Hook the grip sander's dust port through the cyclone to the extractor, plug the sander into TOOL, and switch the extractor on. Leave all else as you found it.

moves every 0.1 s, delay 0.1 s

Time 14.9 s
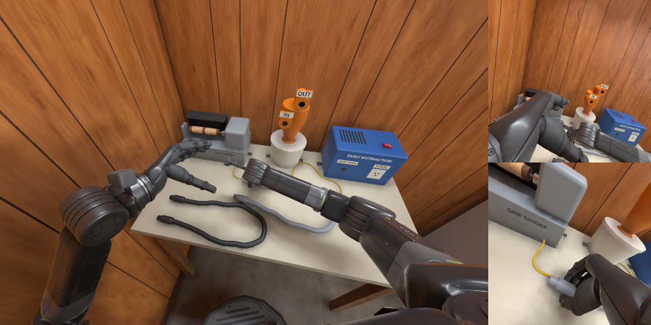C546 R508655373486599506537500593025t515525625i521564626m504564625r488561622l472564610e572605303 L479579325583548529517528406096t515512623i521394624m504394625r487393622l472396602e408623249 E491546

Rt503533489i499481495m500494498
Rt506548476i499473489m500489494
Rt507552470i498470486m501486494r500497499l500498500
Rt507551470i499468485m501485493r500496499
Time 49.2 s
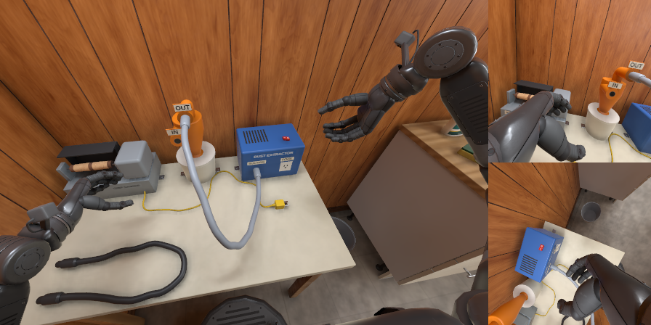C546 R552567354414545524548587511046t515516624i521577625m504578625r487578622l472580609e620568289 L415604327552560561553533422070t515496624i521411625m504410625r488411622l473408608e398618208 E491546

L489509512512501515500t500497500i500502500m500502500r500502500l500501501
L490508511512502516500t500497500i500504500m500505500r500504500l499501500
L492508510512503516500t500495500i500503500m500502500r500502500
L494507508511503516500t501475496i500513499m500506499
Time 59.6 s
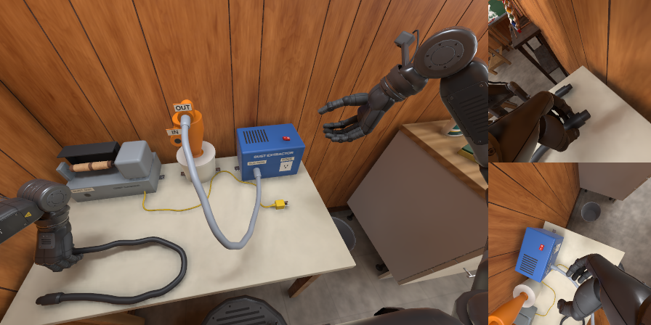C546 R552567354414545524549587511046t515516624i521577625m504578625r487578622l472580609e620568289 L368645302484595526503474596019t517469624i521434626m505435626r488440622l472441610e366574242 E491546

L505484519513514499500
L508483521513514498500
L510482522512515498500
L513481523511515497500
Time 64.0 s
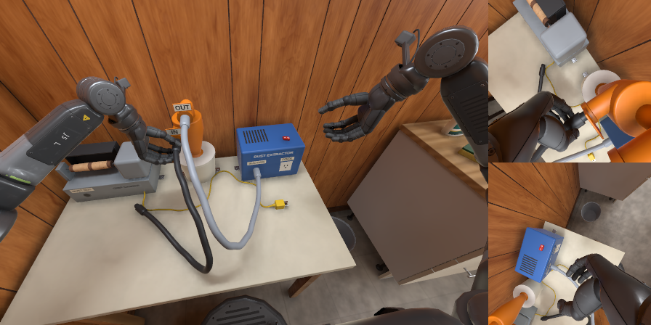C546 R552567354414545524548587511046t515516624i521577625m504578625r487578622l472580609e620568289 L447595358578558523559419504019t516469624i521435626m505435626r488439622l472441610e387570283 E491546

hold
hold
L498498504
L498497506
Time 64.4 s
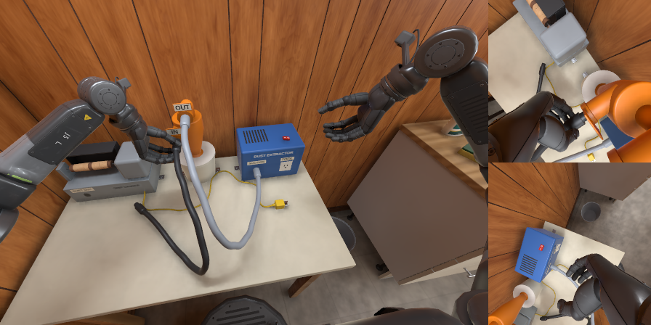C546 R552567354414545524548587511046t515516624i521577625m504578625r487578622l472580609e620568289 L447595359578558523559420504019t516469624i522435626m504435626r488439622l473442610e387570284 E491546

L498497509
L499497509
L499495509
L498495511
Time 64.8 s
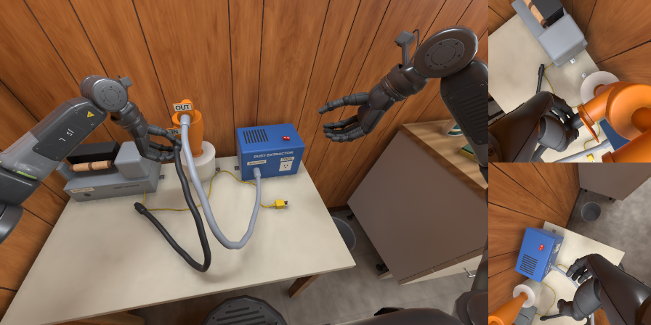C546 R552567354414545524548587511046t515516624i521577625m504578625r487578622l472580609e620568289 L446595361578559522559420504019t516469624i521434626m503435626r488439622l473442610e389569286 E491546

L498495513
L498494515
hold
hold
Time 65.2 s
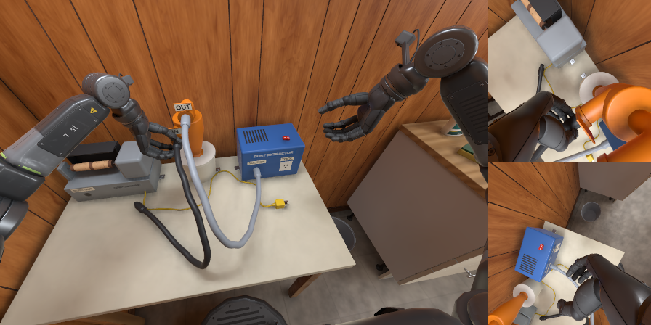C546 R552566354414545524549587511046t515516624i521577625m504578625r487578622l472580609e620568290 L446595363578559521559420505019t515468624i521434626m503434626r487438622l473442610e390569288 E491546

hold
hold
hold
L499496507
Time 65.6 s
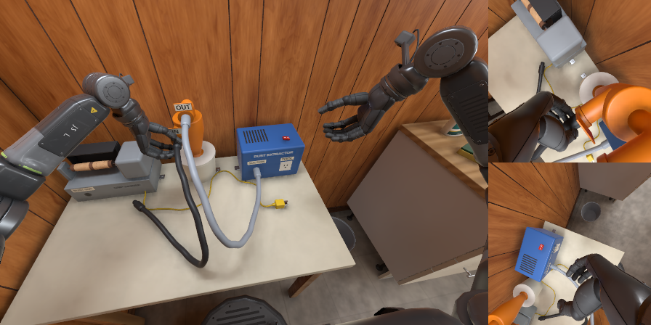C546 R552566354414545524549587511046t515516624i521577625m504578625r487578622l472580609e620568290 L446595363578559521560420505019t515468624i521434626m503434626r487438622l473442610e390569288 E491546

L499497503
L500498499
L500499497
L500499497
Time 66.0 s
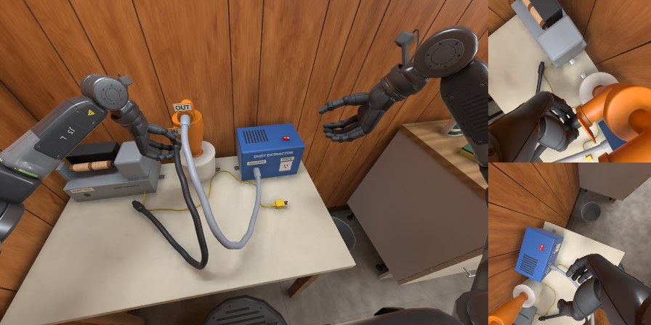C546 R552567354414545524548587511046t515516624i521577625m504578625r487578622l472580609e620568289 L446595361578559523559420504019t516469624i522434626m504435626r488438622l473442610e388569285 E491546

hold
hold
Lt506450470i498531487
Lt504461481i498524491m501512495r500502498l499495500
Lt500491497i499504498m500498498r500492499l499490501
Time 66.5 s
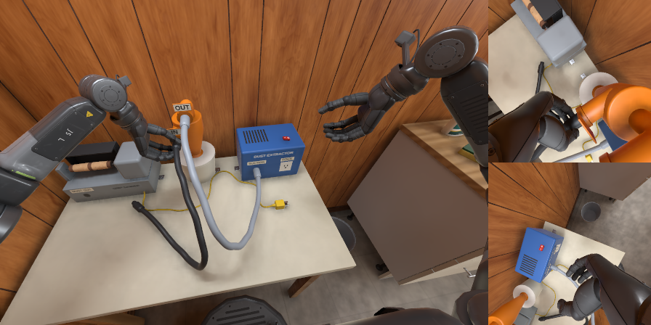C546 R552567354414545524548587511046t515516624i521577625m504578625r487578622l472580609e620568288 L446595361578558523559419504019t516469624i520434626m504435626r488438622l473442610e388569284 E491546

Lt499512500i501490499m500489499r500486499l500481500
Lt499516500i500489499m500488499r500485500l500486500
L499499498500500500500t499518500i500489499m500489499r500490500l501490499
Lt499510500i500495500m500496500l500494499
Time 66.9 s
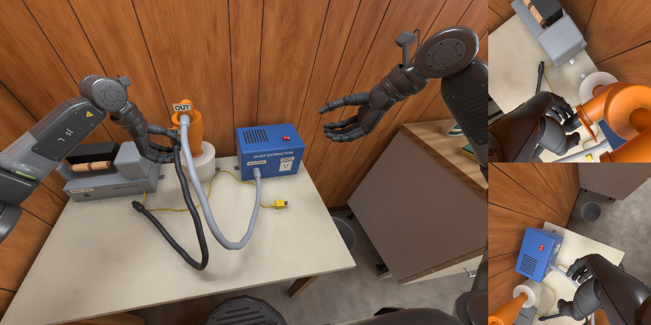C546 R552567354414545524548587511046t515516624i521577625m504578625r487578622l472580609e620568288 L446595361578558523559419504044t515482624i521423625m504423625r488423622l472424610e388569284 E491546

Lt500502500i500499500
hold
Lm500501500
Li500501500
hold
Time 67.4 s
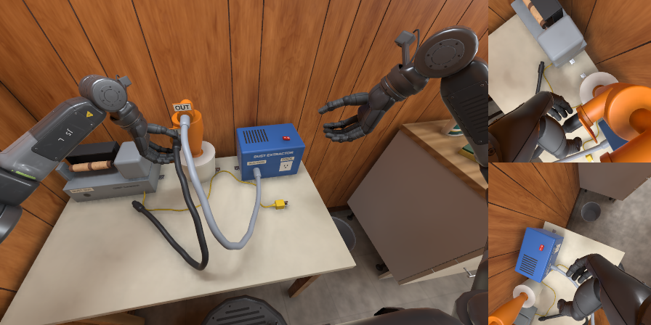C546 R552567354414545524548587511046t515516624i521577625m504578625r487578622l472580609e620568288 L446595361578558523559419504047t515484624i521423625m504422625r488422621l472420609e388569284 E491546

hold
L493494494t500506500i500494500m500494500r500494500l500494500
L485490488i500493500m500493500r500493500l501495500
L477488483500496503500
L474491481499492507500l500498500
L473496481498488510500
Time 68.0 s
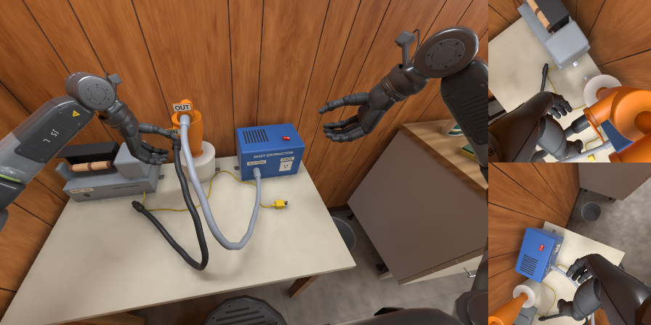C546 R552567354414545524548587511046t515516624i521577625m504578625r487578622l472580609e620568288 L440591356575561526561421506059t515490624i521416625m504416625r488415621l473415609e382567279 E491546

L476503483497486512500
L478509486496485513500
L479513489495485512500
L480517490495485512500
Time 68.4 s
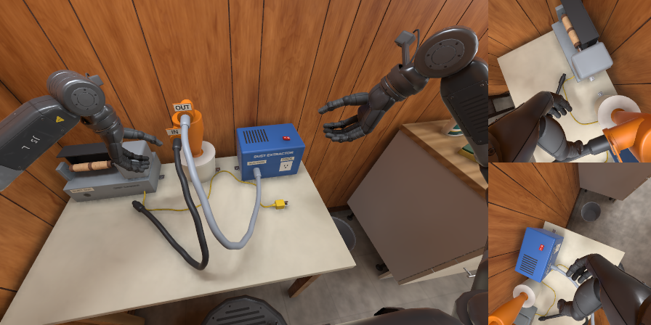C546 R552567354414545524548587511046t515516624i521577625m504578625r487578622l472580609e620568289 L429594351557573536571433523059t515490624i521416625m504415625r488415621l472413609e380565276 E491546

L480522490495485512500e498493499
L479527491494485512500e498492499
L477530491494485511500e499493500
L474536491493485510500e501501501
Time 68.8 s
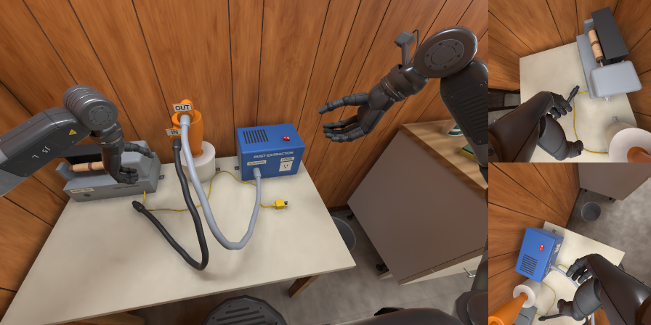C546 R552567354414545524548587511046t515516624i521577625m504578625r487578622l472580609e620568288 L419605347535585540574449544059t515490624i521416625m504415625r488415621l472413609e379563276 E491546

L472539491493485510500
L472544490492485510500
L475546491492485509500
L480547493492486509500
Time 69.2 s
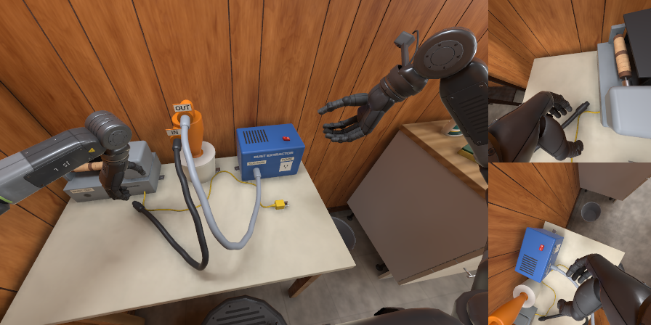C546 R552567354414545524549587511046t515516624i521577625m504578625r487578622l472580609e620568288 L407623344514592536568465564059t515490624i521416625m504415625r488415621l472413609e381568277 E491546

L486544495493488508500
L492534497494491506500
L496523498496493504500
L499511498
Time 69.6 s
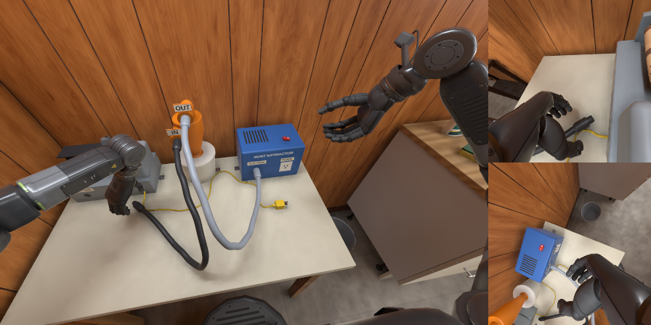C546 R552567354414545524549587511046t515516624i521577625m504578625r487578622l472580609e620568288 L401640342499596528560478577059t515490624i521416625m504415625r488415621l472413609e386575280 E491546

hold
hold
hold
hold
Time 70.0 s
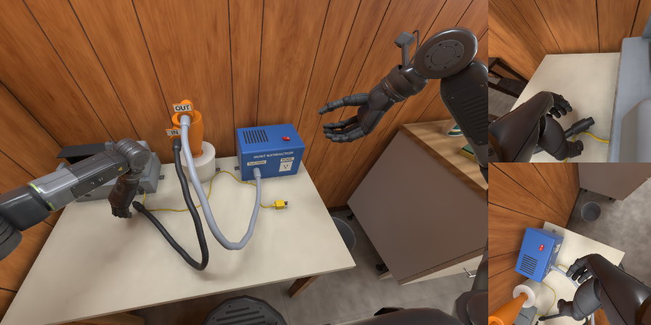C546 R552567354414545524548587511046t515516624i521577625m504578625r487578622l472580609e620568288 L401642342498596527558479579059t515490624i521416625m504415625r488415621l472413609e386575281 E491546

L500499500
hold
hold
hold
L500507499500499500500t500494500i500505500m500505500r500506500l500505500
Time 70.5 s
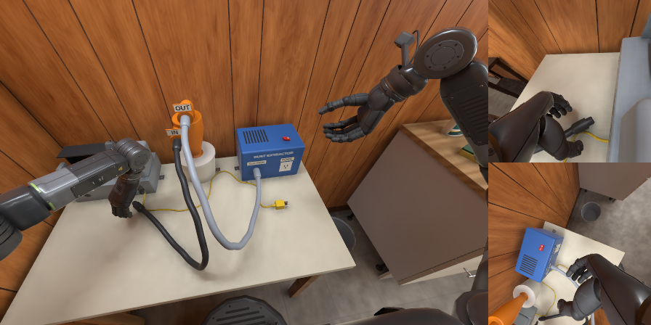C546 R552567354414545524548587511046t515516624i521577625m504578625r487578622l472580609e620568288 L401642342498596527558479579059t515490624i521416625m504415625r488415621l472413609e387575281 E491546

L500516500m500511500r500511500
L500522500i500505500r500505500l500505500
L500523500t500496500i500505500m500505500r500505500l500505500
L499520499t500497500i500505500m500502500l500505500
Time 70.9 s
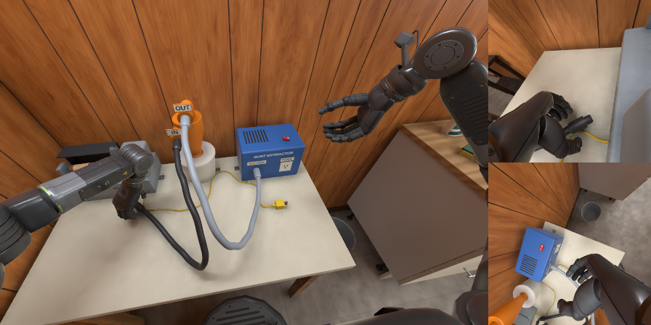C546 R552567354414545524548587511046t515516624i521577625m504578625r487578622l472580609e620568288 L402650342498596527557479579045t515484624i521422625m504426625r488423621l472420609e389579282 E491546

L499516498t500497500r500503500
L500508499t500496500m500501500
Lt501480496i500509498m500506499
Lt500498500i500501500m500500501
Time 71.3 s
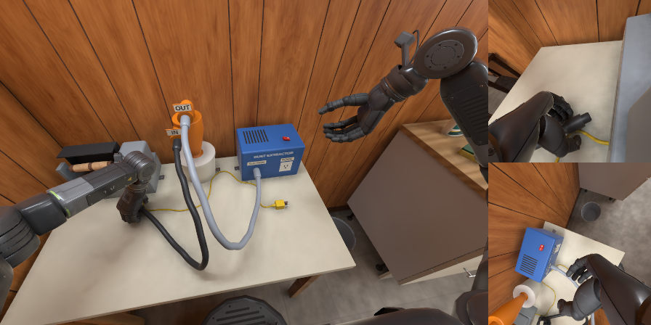C546 R552567354414545524548587511046t515516624i521577625m504578625r487578622l472580609e620568288 L402655342498596527558479579035t515477624i521427625m504427625r488426621l472423609e390581282 E491546

Lt501486497i500508499m500504499
Lt499510502i500496501m500497501
Lt499505501i500498500m500500501l500501500
L499499499t499507502i500497501m500504501r500505500l500505500
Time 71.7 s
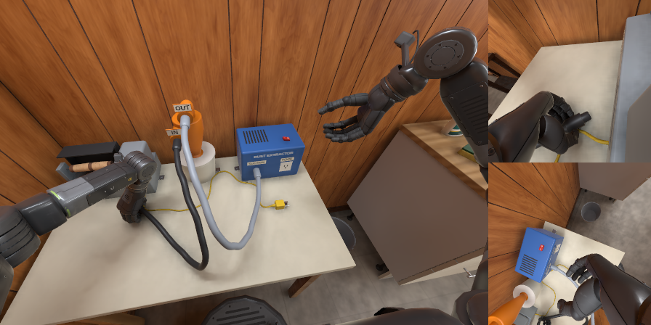C546 R552567354414545524548587511046t515516624i521577625m504578625r487578622l472580609e620568288 L402655342498596527558479579029t515473623i521430625m504429625r488426621l472423609e390581282 E491546

Li500499501m500505500l500505500
L499499499t500501500i500499500m500506499r500505500l500505500
Li500499500m500506500r500505500l500505500
Lm500505500r500505500l500505500
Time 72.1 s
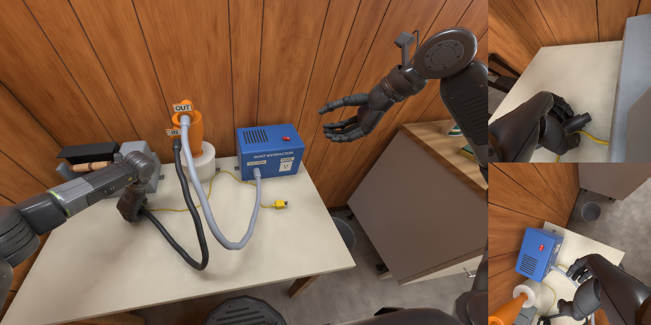C546 R552567354414545524548587511046t515516624i521577625m504578625r487578622l472580609e620568288 L401655342498596527558479579032t515478624i521427625m504435625r488432621l472430609e390581282 E491546

Lm500499500r500504500
Lt502478495i500511498m500504498
Lt505459484i499523494m501510495r500502500l500502500
Lt507451474i499528490m501514494r500501500
